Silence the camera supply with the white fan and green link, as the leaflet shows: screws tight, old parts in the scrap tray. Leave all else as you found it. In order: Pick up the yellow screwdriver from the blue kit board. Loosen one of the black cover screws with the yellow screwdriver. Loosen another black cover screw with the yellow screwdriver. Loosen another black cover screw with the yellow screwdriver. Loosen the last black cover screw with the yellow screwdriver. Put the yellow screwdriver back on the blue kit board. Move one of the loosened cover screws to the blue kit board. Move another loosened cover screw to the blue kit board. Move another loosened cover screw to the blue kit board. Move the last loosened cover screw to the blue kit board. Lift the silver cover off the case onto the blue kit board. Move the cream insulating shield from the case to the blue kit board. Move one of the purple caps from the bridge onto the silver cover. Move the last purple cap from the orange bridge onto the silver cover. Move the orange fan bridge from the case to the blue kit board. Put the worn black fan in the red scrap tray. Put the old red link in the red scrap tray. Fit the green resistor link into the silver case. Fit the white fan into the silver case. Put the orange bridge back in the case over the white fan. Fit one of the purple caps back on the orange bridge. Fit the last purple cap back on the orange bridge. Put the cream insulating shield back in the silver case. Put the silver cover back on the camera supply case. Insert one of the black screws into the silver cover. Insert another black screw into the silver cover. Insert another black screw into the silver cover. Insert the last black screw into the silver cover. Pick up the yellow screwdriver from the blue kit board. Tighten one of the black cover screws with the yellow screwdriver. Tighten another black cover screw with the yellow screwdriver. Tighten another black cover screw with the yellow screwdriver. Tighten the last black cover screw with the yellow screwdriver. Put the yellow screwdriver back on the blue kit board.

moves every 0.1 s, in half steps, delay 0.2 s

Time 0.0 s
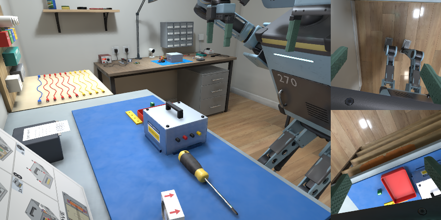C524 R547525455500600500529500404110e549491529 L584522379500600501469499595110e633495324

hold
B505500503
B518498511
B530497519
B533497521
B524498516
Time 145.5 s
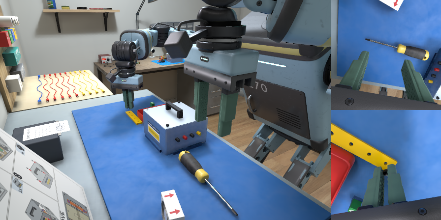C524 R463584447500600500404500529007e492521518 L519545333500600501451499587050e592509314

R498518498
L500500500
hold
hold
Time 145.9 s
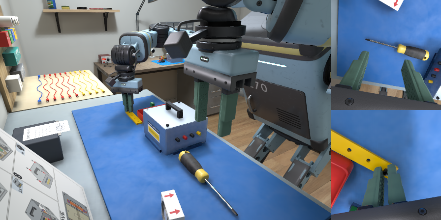C524 R463587446500600500404500529007e492522516 L519545333500600501451499587050e592509314

R500502500
R500506500
hold
R500502500500500500511
R500500500
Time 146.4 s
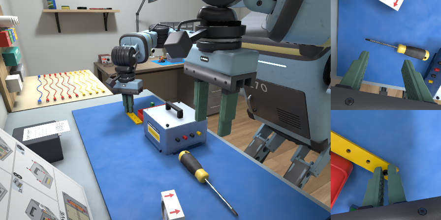C524 R463588446500600500404500529007e492522516 L519545333500600501451499587050e592509314

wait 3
R500502500
R500504500
hold
hold
R500492500
R502478500500502500500
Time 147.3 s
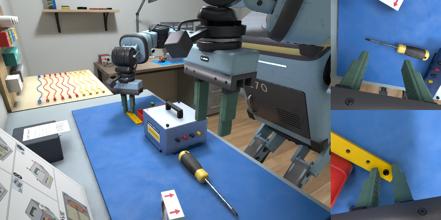C524 R463588446500600499404500529018e492522516 L519545333500600501451499587050e592509314

R509458495500510500500
R518446491500520500500
R529446485500532500500
R540452478500542500500
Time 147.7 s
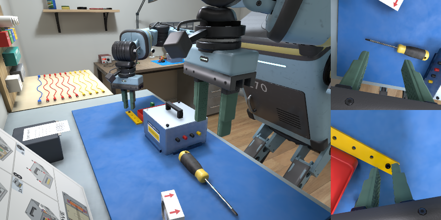C524 R464582445500600500406500534018e492521517 L519545333500600501451499587050e592509314

R547456475500550500500e504466487
R551460474500554500500
R551464474500556500500
R551466474500556500500
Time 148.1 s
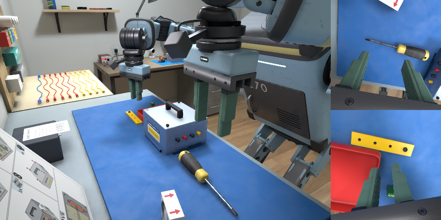C524 R473571441499600499422500563018e493514515 L519545333500600501451499587050e592509314

R551470474500558498500
R551472472500558498500
R551474472500556500500e506470477
R551476474500556500500e508466477
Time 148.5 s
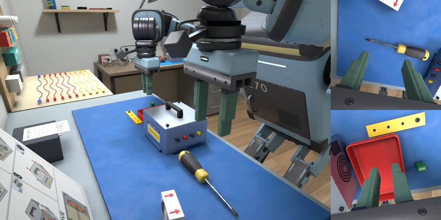C524 R485564435500600500456500590018e494509512 L519545333500600501451499587050e592509314

R551478474500556500500e508468475
R551480472500556500500e509470473
R551484472500556498500e511470471
R551488474498556498500
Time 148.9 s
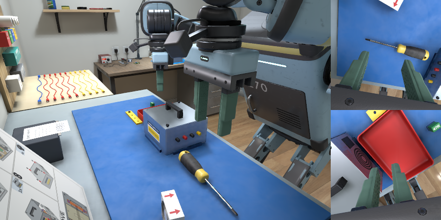C524 R496559429499600500497500600018e496502506 L519545333500600501451499587050e592509314

R549492476500554500500
R544500477500548500500e503490472
R536514482500538500500e494510477
R524524488500528500500e493512481
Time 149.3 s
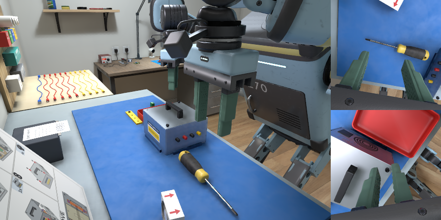C524 R507556423499600500538501592018e498495500 L519545333500600501451499587050e592509314

R513528492500516500500
R505526497
R500516500
hold
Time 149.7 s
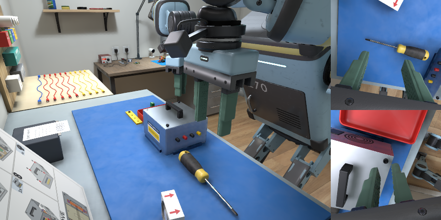C524 R512562420499600500554501584018e497497495 L519545333500600501451499587050e592509314

hold
R497508504
R493518507
R493524505
R497524504
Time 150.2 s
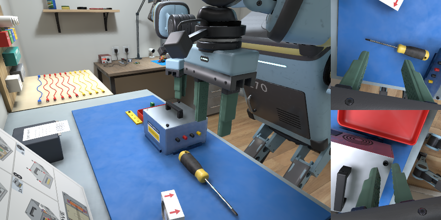C524 R511563421499600500554501584018e496498495 L519545333500600501451499587050e592509314

R500518502
R500512500
R500508500
hold
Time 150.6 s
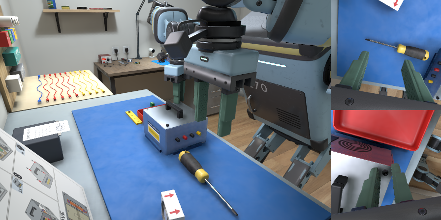C524 R510568422499600500554501584018e495501496 L519545333500600501451499587050e592509314

hold
R500500500
R500494498500500498481
hold
hold
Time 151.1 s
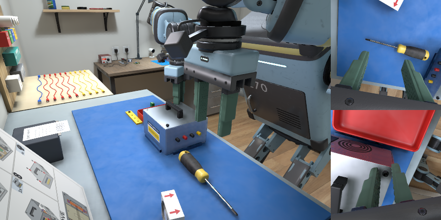C524 R510568422500600500554500584018e495501496 L519545333500600501451499587050e592509314

hold
R500498500500492502500
R500498500500452500500
R500498500500408500500
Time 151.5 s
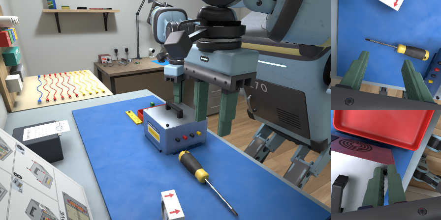C524 R510568421500600500553500585007e495501495 L519545333500600501451499587050e592509314

R500498500498388500500e493518503
R502498500500384500500
R502498502500384500500
R502498502500384500500
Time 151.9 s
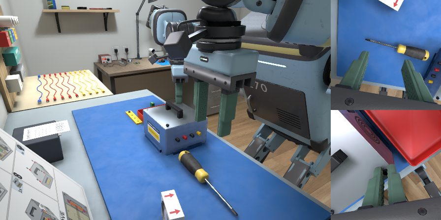C524 R510568421500600500487500599007e494504496 L519545333500600501451499587050e592509314

R502498502500384500500e494520499
R500498502500384500500
R500498502500384500500e495514503
R499498504500384500500
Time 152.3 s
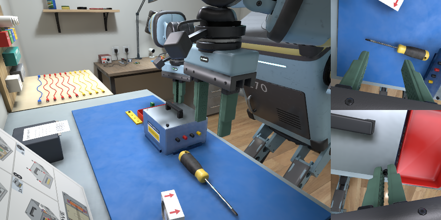C524 R511568421499600499415500553007e492509496 L519545333500600501451499587050e592509314

R499498504500382500500
R499498504502382500500e496516497
R500498502502384500500
R500498502500384500500
